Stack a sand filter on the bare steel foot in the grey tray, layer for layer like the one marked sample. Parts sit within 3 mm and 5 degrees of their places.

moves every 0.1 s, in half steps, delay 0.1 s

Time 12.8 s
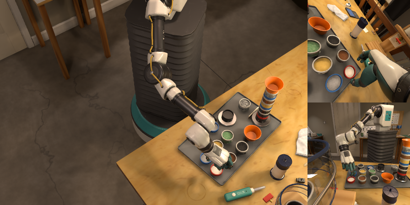C555 R556860421500600500593500464066t515506624i524588625m506588625r490541566l479539559e495798497

R498504504
hold
hold
R499504502
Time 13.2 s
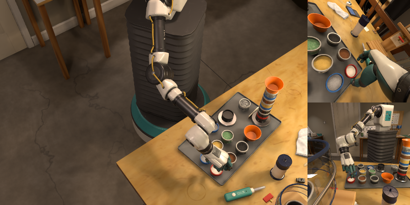C555 R556862421500600500593500464066t515506624i524588625m506588625r490541566l479539559e496799497

R499516502
R499532502
R499540502
R500542504
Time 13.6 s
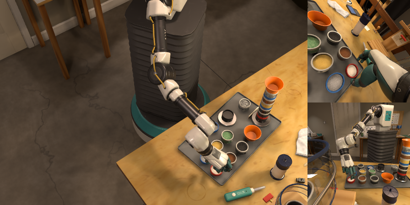C555 R556867420500600500593500464066t515506624i524588625m506588625r490541566l479539559e501799498

R500534504
R499524506
R500512504
R499502506
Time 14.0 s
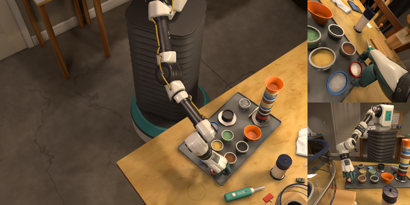C555 R556874420500600500593500464066t515506624i524588625m506588625r490541566l479539559e507799498

hold
hold
hold
hold
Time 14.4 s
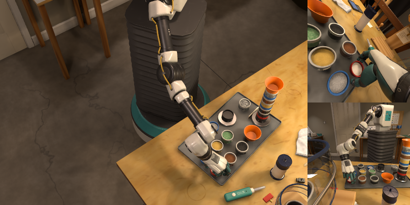C555 R556875420500600500593500464066t515506624i524588625m506588625r490541566l479539559e507799498

hold
hold
R497492505
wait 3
Rt500506500i500494500m500494500
Rt500512500i500488500m500488500
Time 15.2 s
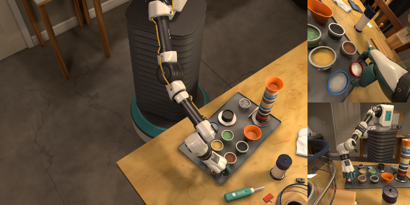C555 R556874420500600500593500464060t515509624i524584625m506584625r490541566l479539559e507799498

Rt500501500i500499500m500499500
Rt500505500i500498500m500498500r500500499l500500499
Rt501510499i499496500m500497499r500500497l500500498
R499494506t501516498i499492499m500492498l500500497
Rr500500497
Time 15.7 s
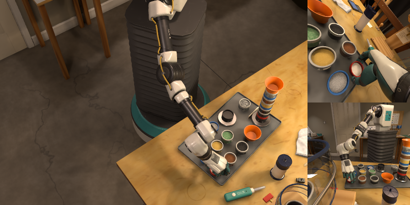C555 R556874420500600500593500464051t515515624i523581626m506581625r490541564l479539558e507799498

Rt500514498i500491499m500492499r500500497l501500498
Rr500500497l501501498
R497490505r500500497l500501498
R497484505500502500500r500500497l500500498
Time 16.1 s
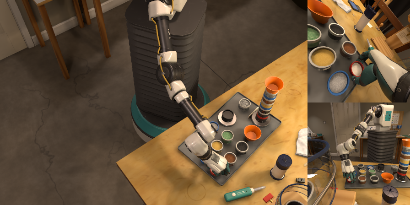C555 R556874420500600500593500464050t515515624i524580625m506580625r490540561l479540555e506799498

R497470510500504500500i499493499l500500498
R495458518500506500500r500501497l500501498
R495450531498510499500
R500450545498512499500
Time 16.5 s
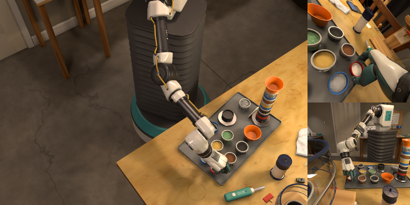C555 R556868423499600500592500460050t515515624i524580625m506580625r490541557l479541552e494802499

R506452564501516498500t501514498r499501499l500501499
R514456579501518498500
R523466595503518499500
R529476602503518499500
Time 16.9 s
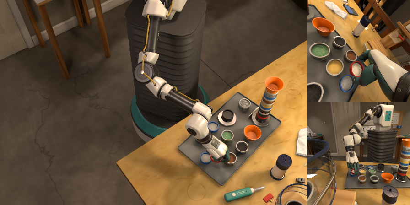C555 R557860435500600499587500451050t515515624i524580625m506580625r490542556l478542551e477801502

R533484607503518499500
R534488609500518500500
R537490609500518500500
R537492609500516500500
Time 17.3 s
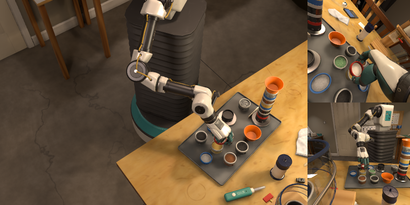C555 R564858456500600499581500441050t515515624i524580625m506580625r490542556l478542551e473809510

R537494604500516500500
R535494599500514500500
R532496591502514501500
R527498579502512501500
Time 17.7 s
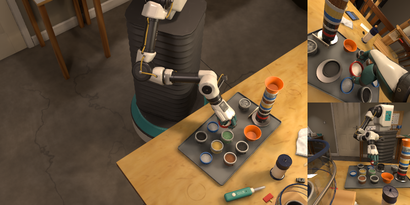C555 R571857476501600499574499432050t515515624i524580625m506580625r490542556l478542551e481824528

R523500561500508500500
R517502547500506500500
R510504530
R506502519
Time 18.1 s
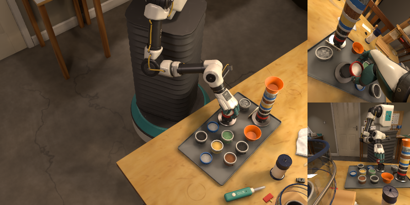C555 R575857488501600500569500428050t515515624i524580625m506580625r490542556l478542551e489831540

R503502508t502515498r500501499
hold
R501498503500502500500
hold
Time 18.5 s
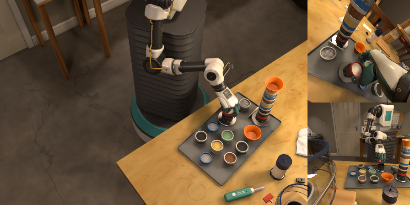C555 R575858489500600500569500428050t515515624i524580625m506580625r490543556l478542551e489831542

hold
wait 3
R503500499
hold
hold
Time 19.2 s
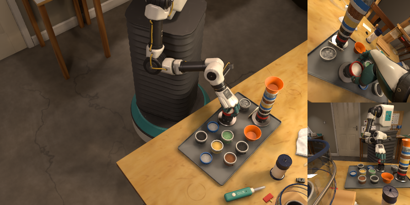C555 R576858489500600500569500427050t516515624i524580625m506580625r490543556l478542551e490831542

hold
R504510502
R506522501
R506524501
